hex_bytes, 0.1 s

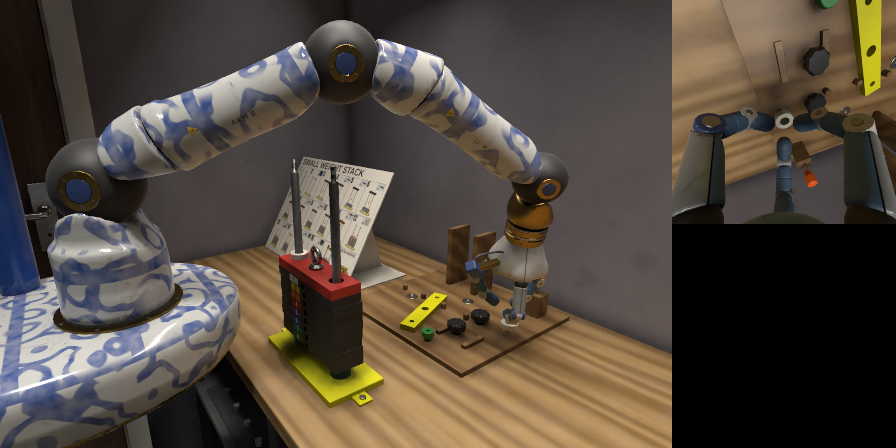R 283 359 678, -2 96 27, 14 -27 95, 23, tips 0 -20 133, 17 10 133, -17 10 133. Base. Camera 431, -1 28 96, 100 3 0

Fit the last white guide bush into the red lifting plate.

7CA8167F077581675DD4D800800800800800800800800800800800800
